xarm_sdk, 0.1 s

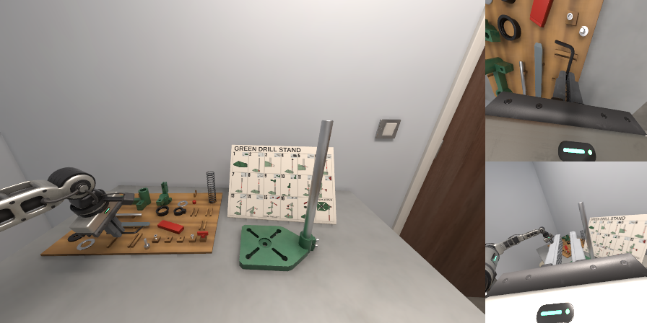R 288 -377 348, 64 75 16, 77 -64 -7, 16. L 545 337 73, 29 -4 -96, -95 11 -29, 4. Base. Head -5 21. Camera 133 -8 447, 93 -8 -36, -8 -100 0
right.set_servo_cartesian([288.1, -377.4, 348.4, -23.4, -79.9, -106.7])
right.set_gripper_position(127)
left.set_servo_cartesian([545.0, 337.2, 73.4, -163.0, -0.2, -96.8])
left.set_gripper_position(32)
base.move(0.0, 0.0, 0.0)
head.move(-4.8, 20.9)

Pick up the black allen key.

right.set_servo_cartesian([296.7, -327.1, 328.9, -40.3, -74.5, -87.3])
left.set_servo_cartesian([531.0, 294.5, 92.3, -160.9, -0.6, -100.3])
left.set_gripper_position(1)
head.move(-4.7, 20.9)
